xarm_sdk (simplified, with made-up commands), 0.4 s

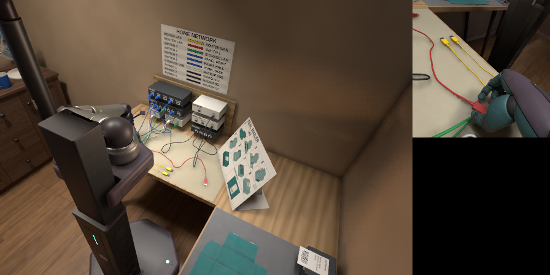R 377 192 25, 19 -32 -93, -87 -50 0, 13, tips 15 27 124, 15 66 125, 6 43 73, -10 40 66, -22 39 59. Base. Camera -408 -537 997, 71 29 -64, 44 -89 9
arm.set_servo_cartesian([377.3, 192.4, 25.2, -179.7, -22.1, -60.2])
arm.set_gripper_position(111)
arm.move_thumb(15.2, 27.1, 124.4)
arm.move_index(14.8, 66.4, 125.5)
arm.move_middle(6.2, 43.0, 73.2)
arm.move_ring(-9.8, 40.4, 65.6)
arm.move_little(-21.6, 39.3, 59.2)
base.move(0.0, 0.0, 0.0)

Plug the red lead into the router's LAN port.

arm.set_servo_cartesian([361.2, 170.9, 115.6, -180.1, -15.5, -51.4])
arm.move_thumb(15.4, 26.9, 124.4)
arm.move_index(14.7, 66.0, 125.4)
arm.move_middle(6.2, 43.2, 74.1)
arm.move_ring(-9.9, 40.3, 65.4)
arm.move_little(-21.4, 39.4, 59.2)
base.move(0.0, 0.2, 0.0)
